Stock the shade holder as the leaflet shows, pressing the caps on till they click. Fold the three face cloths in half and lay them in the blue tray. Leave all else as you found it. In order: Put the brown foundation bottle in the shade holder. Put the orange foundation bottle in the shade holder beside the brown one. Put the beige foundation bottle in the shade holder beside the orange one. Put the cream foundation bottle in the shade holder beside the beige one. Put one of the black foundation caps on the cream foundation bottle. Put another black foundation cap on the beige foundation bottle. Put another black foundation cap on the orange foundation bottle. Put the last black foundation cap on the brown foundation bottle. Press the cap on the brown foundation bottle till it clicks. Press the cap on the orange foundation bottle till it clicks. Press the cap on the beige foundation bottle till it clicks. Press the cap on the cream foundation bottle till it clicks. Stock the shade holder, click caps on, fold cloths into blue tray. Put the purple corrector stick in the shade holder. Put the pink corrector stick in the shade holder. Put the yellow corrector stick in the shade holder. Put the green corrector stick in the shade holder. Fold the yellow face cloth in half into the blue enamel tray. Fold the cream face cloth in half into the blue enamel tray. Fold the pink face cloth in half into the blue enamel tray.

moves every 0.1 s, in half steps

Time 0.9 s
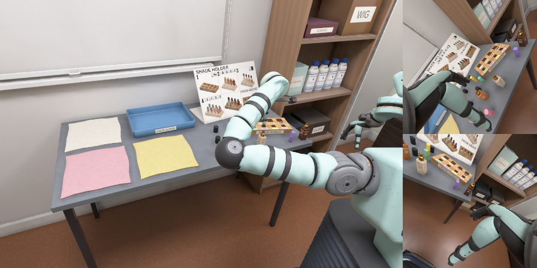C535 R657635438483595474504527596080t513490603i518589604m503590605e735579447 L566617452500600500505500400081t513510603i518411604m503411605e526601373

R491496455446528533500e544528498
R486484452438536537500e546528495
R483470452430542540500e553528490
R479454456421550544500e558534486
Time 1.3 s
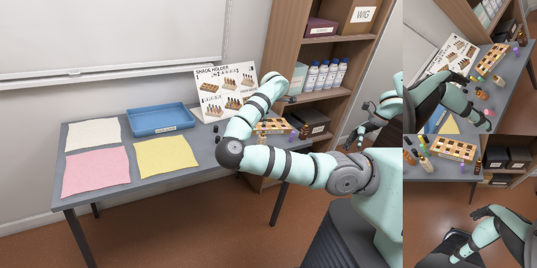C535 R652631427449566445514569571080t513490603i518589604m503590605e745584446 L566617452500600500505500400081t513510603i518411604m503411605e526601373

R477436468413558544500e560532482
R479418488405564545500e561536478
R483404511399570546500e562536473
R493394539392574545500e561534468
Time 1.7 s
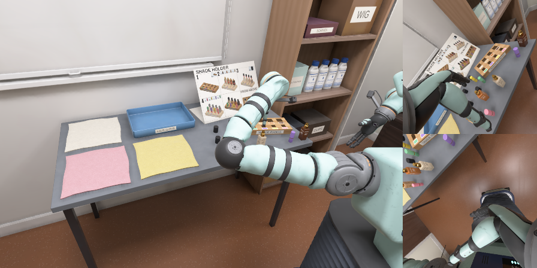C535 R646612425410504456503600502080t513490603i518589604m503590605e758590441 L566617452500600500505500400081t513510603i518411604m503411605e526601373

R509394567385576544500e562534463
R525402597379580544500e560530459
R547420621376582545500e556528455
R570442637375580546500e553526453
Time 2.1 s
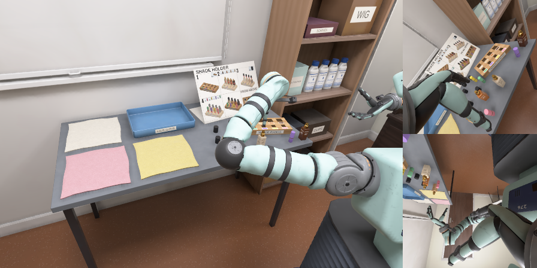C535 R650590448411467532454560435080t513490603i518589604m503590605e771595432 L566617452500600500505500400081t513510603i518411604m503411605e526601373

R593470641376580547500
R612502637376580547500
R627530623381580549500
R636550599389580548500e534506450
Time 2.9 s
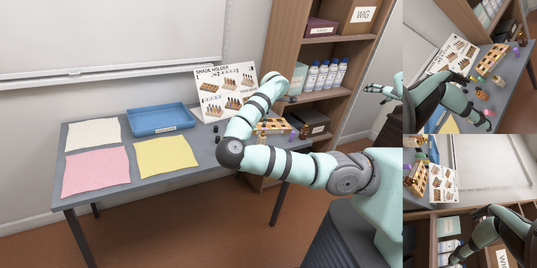C535 R705609491495566575425448541080t513490603i518589604m503590605e787596410 L566616452500600500505500400081t513510603i518411604m503411605e526601373

R599566479427566530500e512492471 L500498497
R585560467436562527500e510490472
R573552457442556522500e507490477
R560542454450548516500e505494481
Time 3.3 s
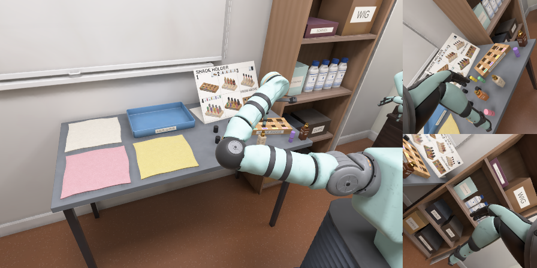C535 R722623485503592538461466586080t513490603i518589604m503590605e789593402 L566617452500600500505500400081t513510603i518411604m503411605e526601373

R550530456458542512500
R540524458465536510500
R528516464474528507500
R522512471479520503500
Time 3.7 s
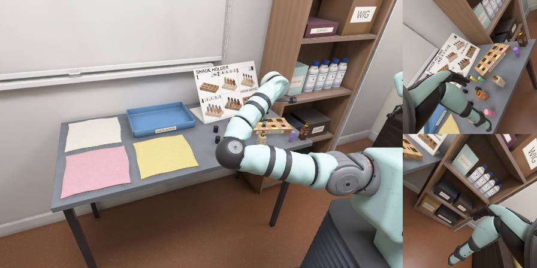C535 R733631475501600507493493600080t513490603i518589604m503590605e790589398 L566617452500600500505500400081t513510603i518411604m503411605e526601373

R514506480486514501500
R506500490
R502498494497502500500
hold
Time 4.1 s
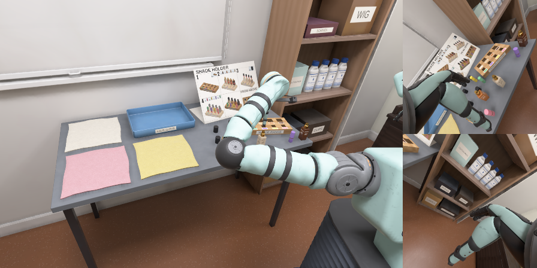C535 R735632472500600500500500600080t513490603i518589604m503590605e790589397 L566617452500600500505500400081t513510603i518411604m503411605e526601373

hold
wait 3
R500494497
hold
hold
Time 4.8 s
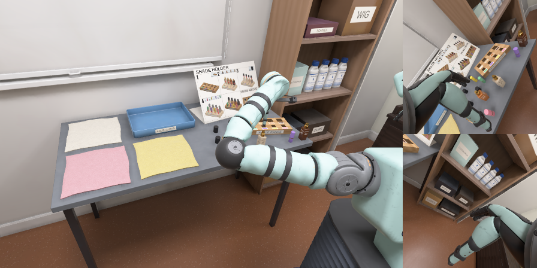C535 R735631472500600500500500600080t513490603i518589604m503590605e790589397 L566617452500600500505500400081t513510603i518411604m503411605e526601373

hold
B501502501
B503509504
B507519509
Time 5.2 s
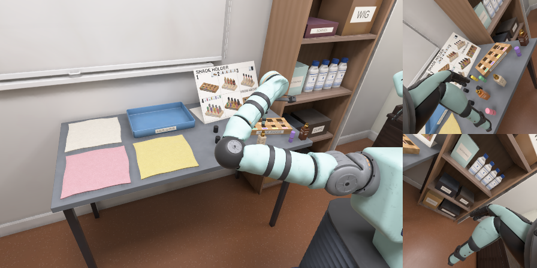C535 R732632473499600500499500600080t513490603i518589604m503590605e788589398 L564616452499600500506500400081t513510603i518411604m503411605e524601373

R493496499 B510531514
B514541518
B517549522
B518555525
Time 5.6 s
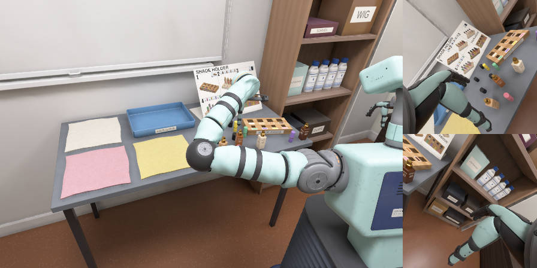C535 R703632483500600500493500600080t513490603i518589604m503590605e767589410 L536617452500600500512500401081t513510603i518411604m503411605e506601370

B519559526
B519560526
B519558526
B518555525
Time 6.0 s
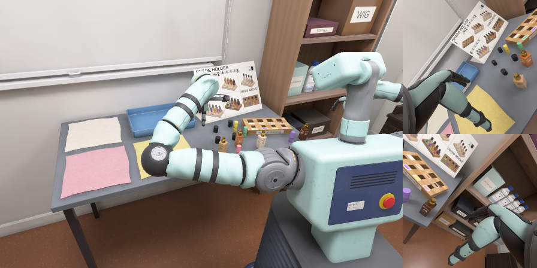C535 R665631492500600500485500599080t513490603i518589604m503590605e735589425 L501617448500600500520500402081t513510603i518411604m503411605e478601364

B516549523
B514541519
B511531514
B507520509
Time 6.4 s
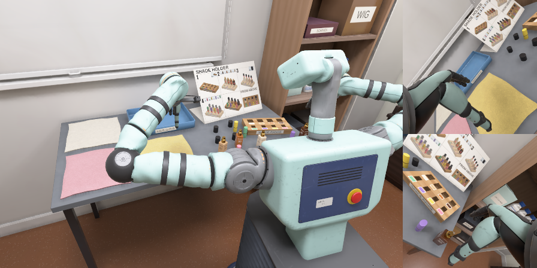C535 R640631497501600500480500598080t513490603i518589604m503590605e712588434 L479617444500600500525500403081t513510603i518411604m503411605e458601359

B503509504
hold
hold
hold
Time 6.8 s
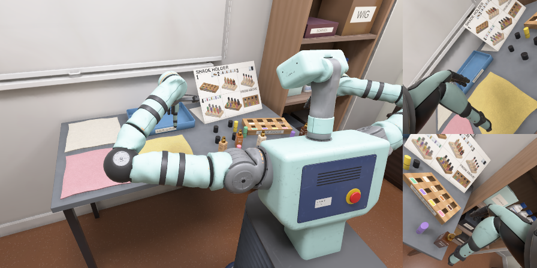C535 R640632497500600500480500598080t513490603i518589604m503590605e709588435 L479616443500600500525500403081t513510603i518411604m503411605e455601358

hold
hold
hold
hold
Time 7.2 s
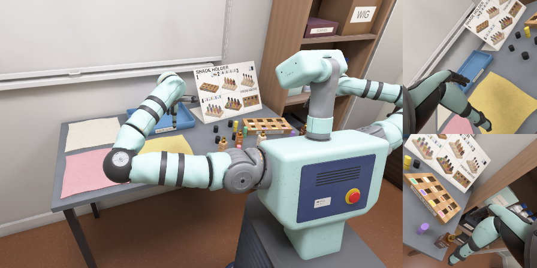C535 R639631497500600500480500598080t513490603i518589604m503590605e709589435 L478617443500600500525500403081t513510603i518411604m503411605e455601358

R503506500t500502501i500498501m500498500
R502514501t500507501i500493501m500492500
R500520503t500511501i500489501m500488500
R503526503t500513500i500488500m500488500
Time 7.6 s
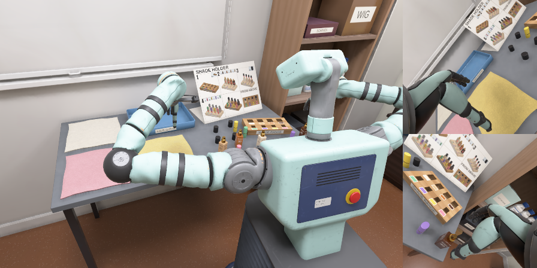C535 R639636498500600500480500598068t513498605i518579606m503580605e709590436 L478617444500600500525500403081t513510603i518411604m503411605e455601358

R505532504t500512500i500489500m500488500
R503536505t500509500i500495500m500496500
R502540504t500503500i500499500m500499500
R503544503t500505500i500498500m500498500
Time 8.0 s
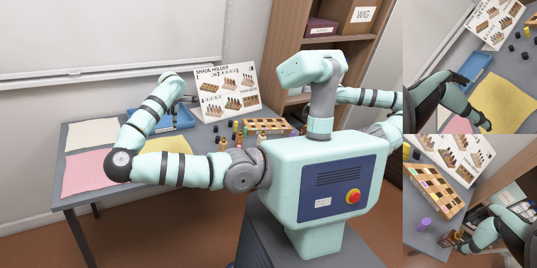C535 R640645499500600500479500598052t513508604i518572605m504573605e709593437 L478617444500600500525500403081t513510603i518411604m503411605e455601358

R502544501t501517498i500489499m500493499
R501542498t500499500i500498500m500498500
R501538498i500502500
R501532498
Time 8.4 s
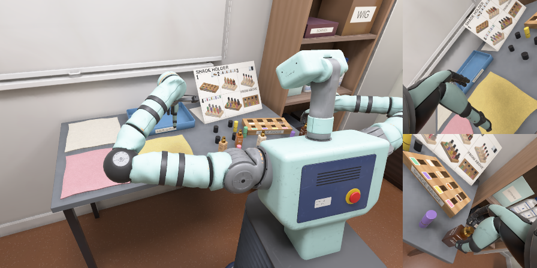C535 R640653499500600500479500598045t513512604i518569605m504570605e709597439 L478617444500600500525500403081t513510603i518411604m503411605e455601358

R501526498
R501520498t500499500
R501514498
R500510497
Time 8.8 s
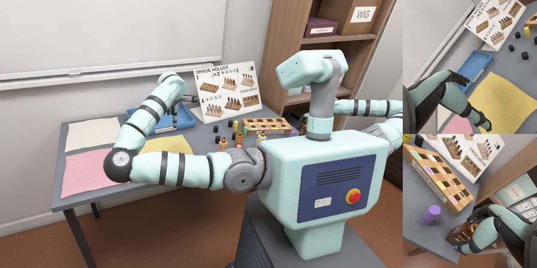C535 R640659499500600500480500598049t513508604i518570605m504571605e709599439 L478617444500600500525500403081t513510603i518411604m503411605e455601358

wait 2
R501498498
hold
Rt500503500i500497500m500497500
Rt500505500i500495500m500495500
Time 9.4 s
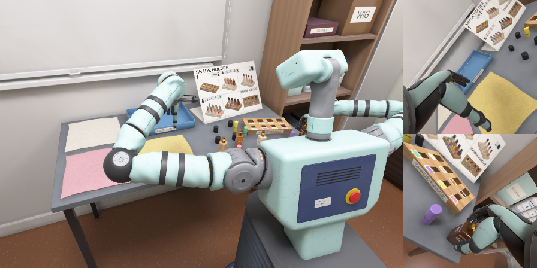C535 R640660499500600500480500598048t513509605i518570605m504570605e709600440 L478617444500600500525500403081t513510603i518411604m503411605e455601358

Rt500505500i500495500m500495500
Rt500505500i500495500m500495500
Rt500504500i500495500m500495500
Rt500504500i500495500m500495500
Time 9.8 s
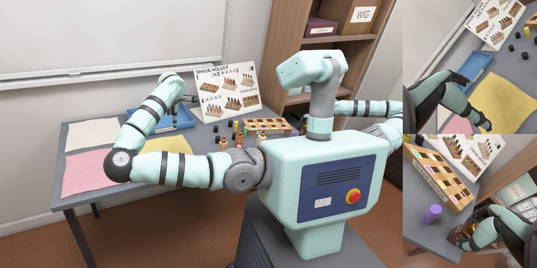C535 R640660499500600500480500598036t513515605i518563605m504564605e709600440 L478617444500600500525500403081t513510603i518411604m503411605e455601358

Rt500504500i500495500m500495500
Rt500504500i500495500m500495500
Rt500504500i500495500m500495500
Rt500502500i500495500m500499500
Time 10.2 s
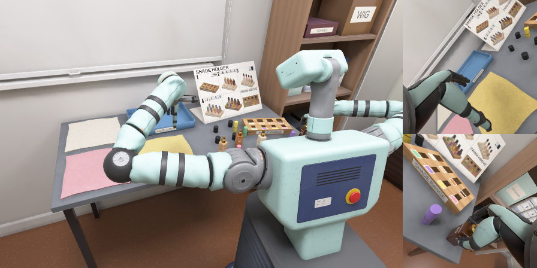C535 R640660499500600500480500598027t513518605i518558606m504558606e709600440 L478617444500600500525500403081t513510603i518411604m503411605e455601358

Rt500506499i500497499m500499499
Rt501512497i500494498m500497498
Rt501517495i500491497m500495498
Rt501516496
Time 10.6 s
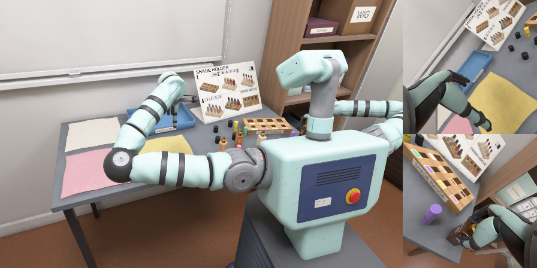C535 R640660499500600500480500598025t513520604i518557605m504558605e709600440 L478617444500600500525500403081t513510603i518411604m503411605e455601358

Rt501516496i499489497m500493498
hold
hold
R501486498
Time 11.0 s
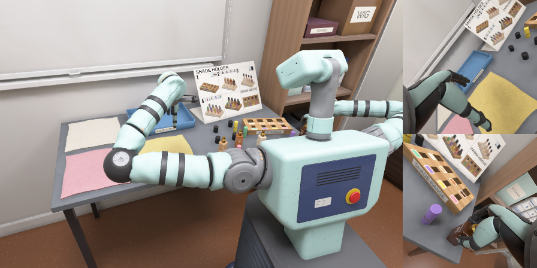C535 R640659499500600500480500598025t513520604i517557605m503558605e709600440 L478617444500600500525500403081t513510603i518411604m503411605e455601358

R501474498
R500466497
R500460497
R499454502
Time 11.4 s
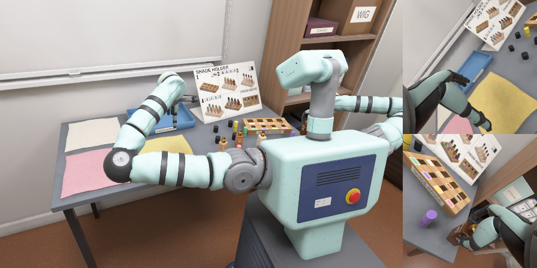C535 R640652499500600500480500598025t513520604i517557605m503558605e709597439 L478617443500600500525500403081t513510603i518411604m503411605e455601358

R495450506
R486454520
R476462535500502500500
R468478544500504500500
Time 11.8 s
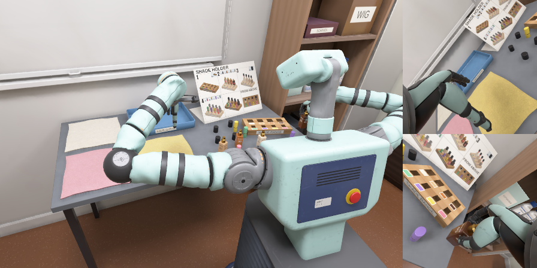C535 R637644504500600500480500598025t513520604i517557605m503558605e706598443 L478617443500600500525500403081t513510603i518411604m503411605e455601358

R464490548502506501500
R463494550502506501500
R463496550501506498500
R463498550501506498500
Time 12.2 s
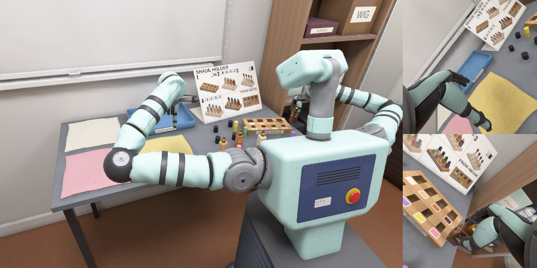C535 R627643517500600499485501599025t513520604i517557605m503558605e697606455 L478617444500600500525500403081t513510603i518411604m503411605e455601358

R463498550
R466496547502504501500
R468498544503506500500
R473504538503506500500
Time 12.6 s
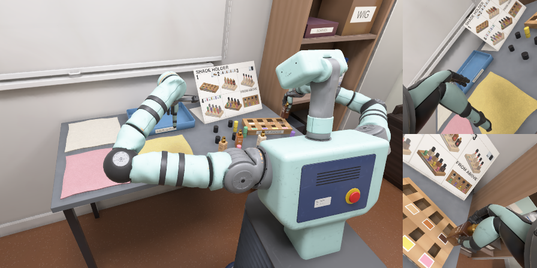C535 R620643526500600499488501599025t513520604i517557605m503558605e686610464 L478617444500600500525500403081t513510603i518411604m503411605e455601358

R477508530
R487516518
R495522506
R500518500
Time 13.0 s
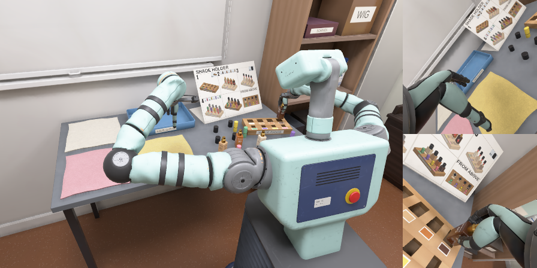C535 R617648531500600499489501599025t513520604i517557605m503558605e682613467 L478617444500600500525500403081t513510603i518411604m503411605e455601358

R503512497
R503506497
hold
hold
hold
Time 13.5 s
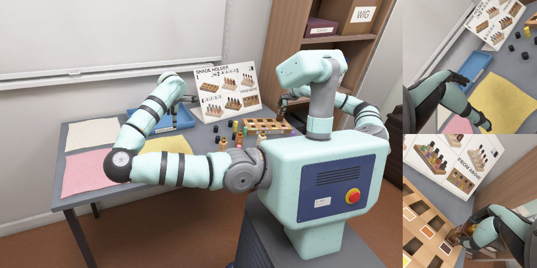C535 R617650531500600500489500599025t513520604i517557605m503558605e682614467 L478617444500600500525500403081t513510603i518411604m503411605e455601358

R502498501500502500500
R502500501500504500500t500516496m500495499
R500502500
R501502498
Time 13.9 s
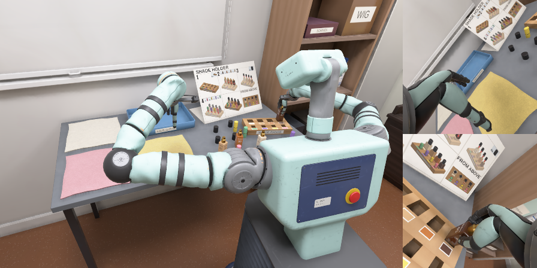C535 R617651532500600500491500600025t513520604i517557605m503558605e681615467 L478617444500600500525500403081t513510603i518411604m503411605e455601358

R503502497
R501504498
R501506498
R501508498
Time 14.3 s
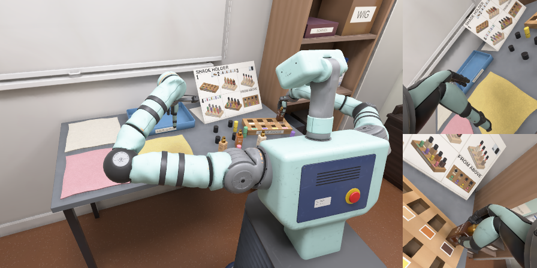C535 R617653532500600500491500600025t512520604i517557605m503558605e681616467 L478617444500600500525500403081t513510603i518411604m503411605e455601358

R501508498
R503506497
R503502497
hold
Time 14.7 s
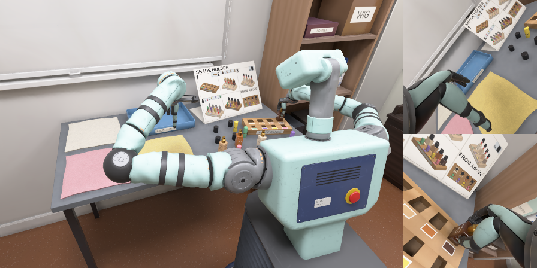C535 R617654531500600500491500600025t512520604i517557605m503558605e682617467 L478617444500600500525500403081t513510603i518411604m503411605e455601358

hold
R500500497
R500506497
R501506498
R501504498500502500500
